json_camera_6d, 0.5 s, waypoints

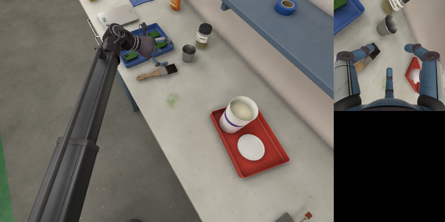R -9 -271 787, 74 1 67, 59 47 -66, 77, tips 0 -47 147, 41 23 147, -40 23 147. Camera 1607, 2 -44 -90
{"arm": {"position": [-0.009, -0.271, 0.787], "rotation": [0.317, -0.884, -0.343, 0.588, 0.467, -0.661], "gripper": 0.077, "thumb": [0.000, -0.047, 0.147], "index": [0.041, 0.023, 0.147], "middle": [-0.040, 0.023, 0.147]}}

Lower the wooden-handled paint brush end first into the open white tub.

{"arm": {"position": [-0.011, -0.226, 0.881], "rotation": [0.318, -0.884, -0.342, 0.588, 0.467, -0.660], "gripper": 0.078, "thumb": [0.000, -0.047, 0.147], "index": [0.041, 0.024, 0.147], "middle": [-0.040, 0.023, 0.147]}}
